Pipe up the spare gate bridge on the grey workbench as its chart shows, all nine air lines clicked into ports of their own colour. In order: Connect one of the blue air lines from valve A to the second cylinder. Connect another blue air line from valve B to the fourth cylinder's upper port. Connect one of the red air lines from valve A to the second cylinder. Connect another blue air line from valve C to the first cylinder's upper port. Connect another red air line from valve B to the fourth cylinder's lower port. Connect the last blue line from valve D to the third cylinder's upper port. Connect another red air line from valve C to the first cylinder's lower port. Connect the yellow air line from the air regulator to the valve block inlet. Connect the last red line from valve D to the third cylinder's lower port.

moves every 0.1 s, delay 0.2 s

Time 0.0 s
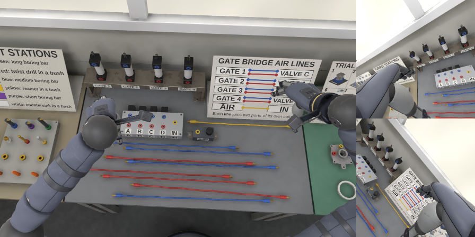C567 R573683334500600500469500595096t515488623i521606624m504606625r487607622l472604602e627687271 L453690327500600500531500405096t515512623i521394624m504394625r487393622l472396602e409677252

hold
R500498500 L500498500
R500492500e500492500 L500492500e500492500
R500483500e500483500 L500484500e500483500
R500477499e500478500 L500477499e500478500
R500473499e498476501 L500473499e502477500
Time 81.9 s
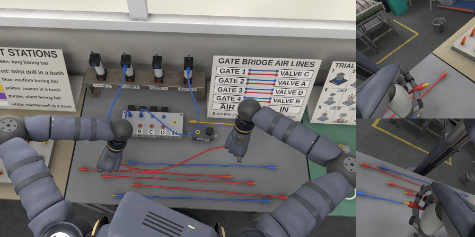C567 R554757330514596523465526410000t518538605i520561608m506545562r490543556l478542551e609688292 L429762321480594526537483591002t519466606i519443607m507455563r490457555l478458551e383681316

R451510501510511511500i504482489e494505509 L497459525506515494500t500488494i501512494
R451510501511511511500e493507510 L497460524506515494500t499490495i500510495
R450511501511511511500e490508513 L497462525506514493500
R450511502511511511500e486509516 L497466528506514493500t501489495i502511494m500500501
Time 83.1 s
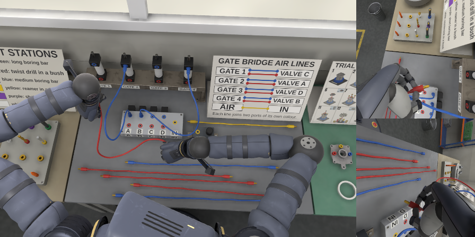C567 R490767333494578562415529456000t518538605i518561607m506545562r490543556l478542551e589704310 L429728364534582547572446543002t516466606i519444608m507455563r490457555l478458551e371672303

R450510501511512512500 L501508542507515493500t504479487i503519487e504508507
R450511502511511511500 L501514539506514493500
R450511502512511510500 L500528529505511494500
R451511504512511510500 L501542517504509496500
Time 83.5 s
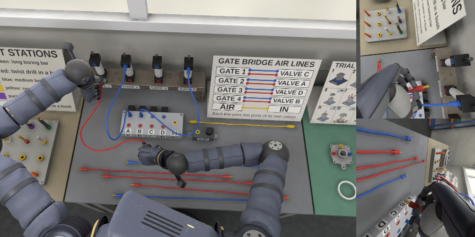C567 R469771334494566575405519475000t518538605i518561607m506545562r490543556l478542551e572726313 L429730383552573544573435520002t516466606i519444608m507455563r490457555l478458550e372676306

R458509515511511510500 L505547507503506497500
R469508528510510509500 L511547502502504498500
R484506540509508507500 L519545501502502499500
R497503548507506506500e492500501 L526542503
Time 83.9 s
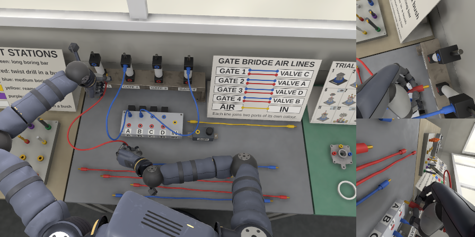C567 R448775338498553585400506494000t518538605i518561607m506545562r490543556l478542551e552744307 L431745392563567540571429506001t516465606i519444608m507455563r490457555l478458550e374684309

R503502550505504505500 L529538505
R504502548504504504500 L528533507e523511518
R503506537504503503500 L520524511
R501508526503502502500 L512514513
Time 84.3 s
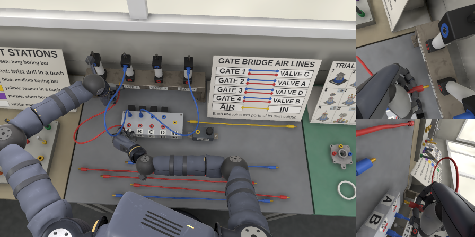C567 R444776357502545589400497504000t517538605i518561607m506545562r490543556l478542551e547746307 L440763393565565539570429503001t516465606i519444608m507455563r490457555l478458550e380692315

R500507513 L506506509
Rt502515491i503485491 Lt504481489i504517489
R501500500t502511494i502489494m500500499r500501499l500501499 L500499500t504485492i503514492m500500499
Rt501508496i501492496 Lt502490495i502510495
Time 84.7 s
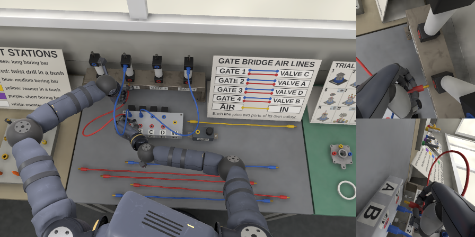C567 R445779369504542591400494507000t517538605i518561607m506545562r490543556l478542551e544746307 L447771398565565539570429503001t516465606i519444608m507455563r490457555l478458550e388696320

hold
Rm500500501l500500501
hold
hold
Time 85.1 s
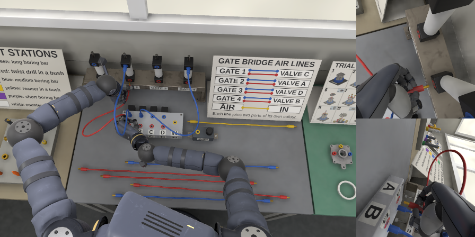C567 R445779369504542591400494507000t517538606i518561607m506545562r490543555l478543550e544746307 L447770398565565540570429503002t516466606i519443608m507455562r490457555l478458550e388696320

Rt502510495i502491495
Ri502490495
Rt502510494
Rt502511494l501499500
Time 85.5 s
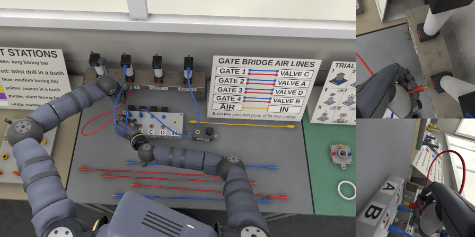C567 R445779369504541591400494507000t517538606i518561607m506545563r490543555l477543551e545746307 L447770398565565540570429503002t516466607i519443608m507455562r490457555l478458550e388696320

Ri502489495
Rt502512493i502489494
hold
Rt502513493i502488494
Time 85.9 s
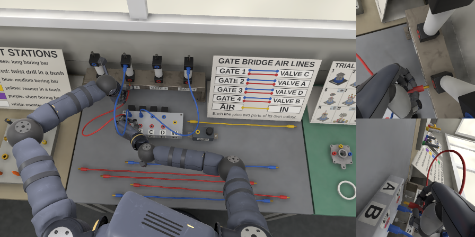C567 R445779369504541591400494507000t518538606i518560607m506545563r490543555l478542551e545746307 L447770398565565540570429503002t516466607i519443608m507455562r490457555l478458550e388696320

hold
Ri502488493
hold
hold
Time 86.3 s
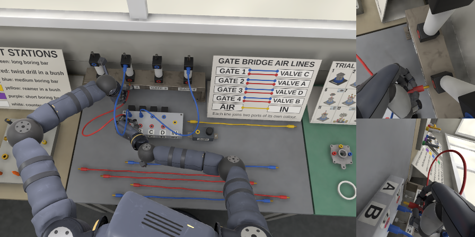C567 R445779369504541591400494507000t518538606i519560608m506545563r490543555l478542551e545746307 L447770398565565540570429503002t516466607i519443608m507455562r490457555l478458550e388696320

hold
hold
R499504499500501500500 L500500503
R499508498 L499499506
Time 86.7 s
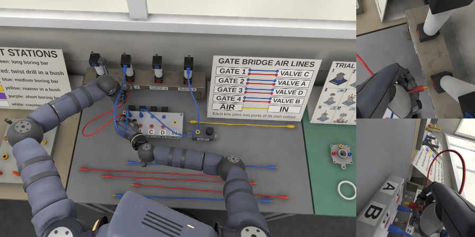C567 R445779369504541591400494507000t518538606i518561608m506545563r490543555l478542551e545746307 L447770398565565540570429503002t516466607i519443608m507455562r490457555l478458550e388696320

R499508499 L499499506
R500506500 L500500505
R500505500 L501500505
R500504500 L501500504
